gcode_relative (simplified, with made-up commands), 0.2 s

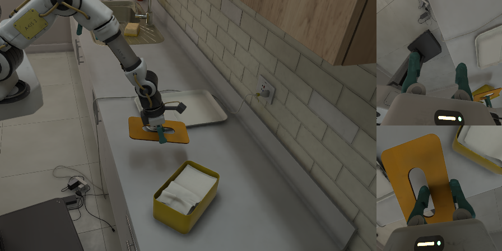R 467 -385 156, 26 -10 -96, -35 -94 0, 40. L 418 185 277, 0 0 -100, 64 -77 0, 72. Camera 23 -1176 855, 46 67 -59, 86 -51 10

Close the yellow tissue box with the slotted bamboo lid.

T1 G91 G1 X4.5 Y-39.0 Z0.0 A-0.7 B-1.5 C9.3 S28.0
T2 G91 G1 X0.0 Y-0.5 Z0.1
